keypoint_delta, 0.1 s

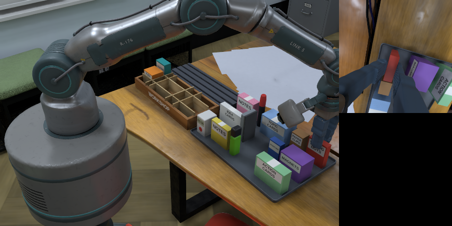R 408 710 831, -1 100 0, -83 0 -56, 20. Base. Camera 1556, -2 58 82, 100 3 0

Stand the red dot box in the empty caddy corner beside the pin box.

R500496500496499497504499502 B500500500
